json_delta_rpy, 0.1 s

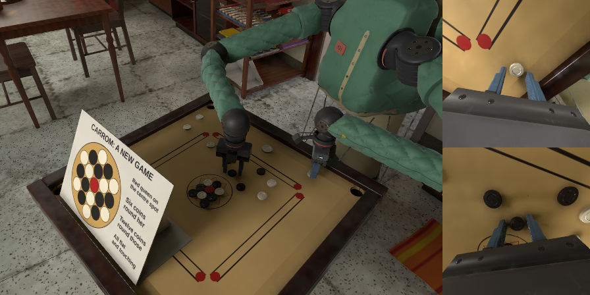R 725 204 13, 0 0 -100, -80 60 0, 42. L 469 317 28, 1 0 -100, -64 -77 0, 42. Base. Camera 1083 918 819, -30 -69 -66, -92 38 2

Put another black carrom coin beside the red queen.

{"right": {"position": {"x": 0.0, "y": -0.5, "z": -0.8}, "grip": 0.21}}
